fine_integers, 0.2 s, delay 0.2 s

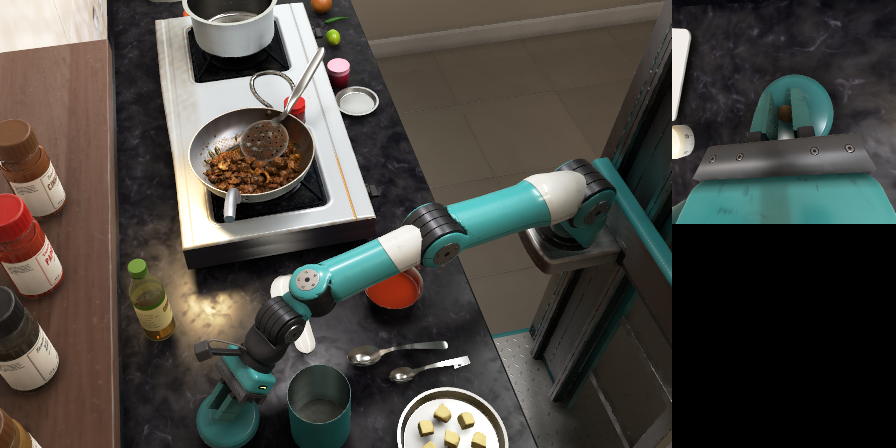R 984 149 888, 65 40 -64, 37 -91 -19, 19. Camera 901 692 2004, -14 -62 -77, -98 22 0
98366,14902,88822,-25535,-3905,-11096,1917

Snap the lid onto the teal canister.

97618,15066,97822,-25583,-3799,-11120,100
